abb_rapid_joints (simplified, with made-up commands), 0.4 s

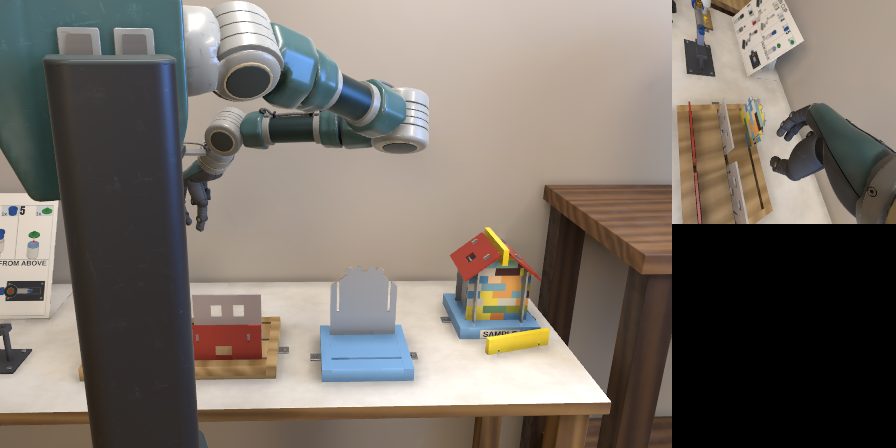R joints 40 65 -63 124 42 -54 36, 452 -160 280, 0 1 -100, 89 46 0, 32, tips 15 23 124, 24 70 126, 7 71 126, -10 41 66, -21 39 60. Torso joints 892. Base. Camera -739 15 673, 88 -36 -32, -38 -93 1
MoveAbsJ [40.0,64.6,-63.2,124.3,42.0,-53.5,35.9], v10, fine, tool0;
g_MoveTo 32.4;
Set_thumb [15.2,23.1,124.4];
Set_index [23.9,70.1,125.6];
Set_middle [6.5,70.8,125.6];
Set_ring [-10.3,40.6,66.3];
Set_little [-21.4,39.3,59.6];
Set_torso [891.7];
Set_base [0.0,0.0,0.0];

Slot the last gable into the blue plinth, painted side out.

MoveAbsJ [40.0,64.8,-63.2,124.3,42.1,-53.2,35.7], v300, fine, tool0;
g_MoveTo 32.0;
Set_thumb [15.3,23.7,124.4];
Set_index [23.9,69.8,125.6];
Set_ring [-10.4,40.6,66.4];
Set_little [-20.9,39.2,59.1];
Set_base [-13.8,86.7,0.3];
